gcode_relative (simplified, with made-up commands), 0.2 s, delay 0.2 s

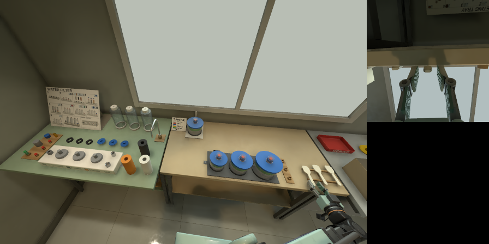R 473 -480 23, 97 -4 -24, 4 100 -1, 36. Base. Camera 38 181 801, 73 9 -67, 13 -99 0

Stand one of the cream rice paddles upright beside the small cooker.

G91 G1 X0.0 Y0.0 Z0.0 A0.0 B0.0 C0.0 S7.3
